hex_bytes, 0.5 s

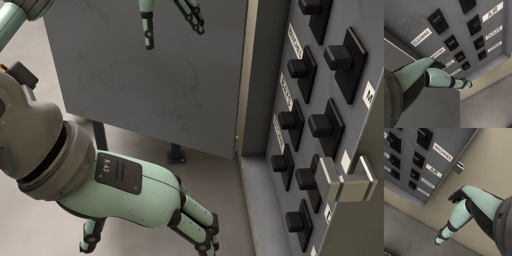R -46 392 258, 0 100 0, 100 0 5, 96, tips 15 -12 123, 21 106 124, 4 106 125, -13 107 122. L -57 446 765, 0 100 0, -100 0 -6, 82, tips 64 -25 119, 23 -121 117, 4 -122 123, -14 -116 119. Camera 1828, 0 67 74, 100 0 0

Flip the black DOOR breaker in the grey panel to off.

800800800800800800000800800800800800800800800800800800800800800800800800800B6C71B6166EC81C7DD7DB8068187FC7EA7927AD
